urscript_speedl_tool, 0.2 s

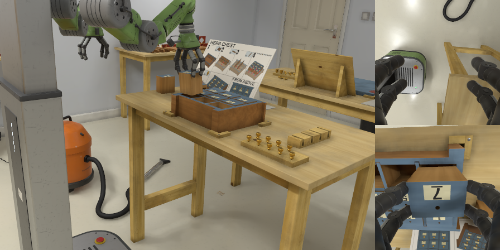R 19 254 1387, 12 99 1, -61 7 79, 69, tips 18 -43 146, 18 42 147, -18 42 146, -18 -43 146. L -440 259 1735, 0 100 0, 75 0 67, 87, tips 18 51 146, 18 -51 147, -18 -51 147, -18 51 146. Base. Camera 435, 1 32 95, 100 -4 0

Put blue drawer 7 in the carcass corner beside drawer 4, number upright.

speedl(in_tool([0.003, 0.003, 0.024, 0.00, 0.00, 0.00]), a=5) # right
rq_move(145) # right
set_thumb([0.000, 0.000, 0.000]) # right
set_index([0.000, 0.000, 0.000]) # right
set_middle([0.000, 0.000, 0.000]) # right
set_ring([0.000, 0.000, 0.000]) # right
speedl(in_tool([0.000, 0.000, 0.000, 0.00, 0.00, 0.00]), a=5) # left
rq_move(79) # left
set_thumb([0.000, 0.000, 0.000]) # left
set_index([0.000, 0.000, 0.000]) # left
set_middle([0.000, 0.000, 0.000]) # left
set_ring([0.000, 0.000, 0.000]) # left
set_base([0.000, 0.000, 0.00])
